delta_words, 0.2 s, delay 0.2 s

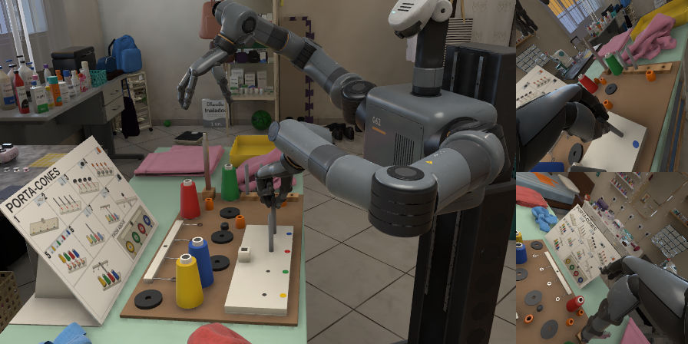R -140 282 1203, 0 100 0, -95 0 -32, 96, tips 17 -13 122, 29 106 123, 6 107 125, -18 107 121. L 28 505 1056, -5 100 6, 77 8 -64, 2, tips 17 -39 123, 25 -58 124, 6 -57 124, -13 -42 57. Camera 623, -1 37 93, 100 3 0

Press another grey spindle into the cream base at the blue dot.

R right 0 tipaway 0 L right 1 down 12 near 1 close 2t503473487i499514494m500513494r500499500
